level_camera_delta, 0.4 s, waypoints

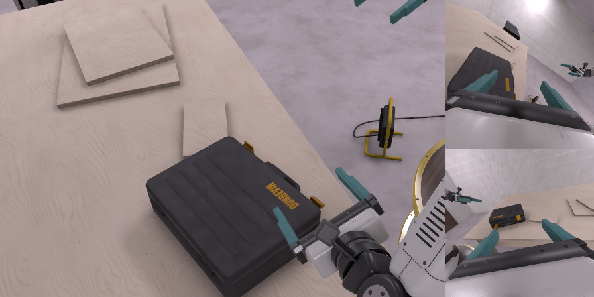R 330 555 1085, -81 29 -51, -54 -3 84, 110. L 86 581 503, -24 27 93, 88 -35 33, 110. Camera 843, -7 67 74, 99 10 0

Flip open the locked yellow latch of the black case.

R493503494503496499488 L489501504502496502500
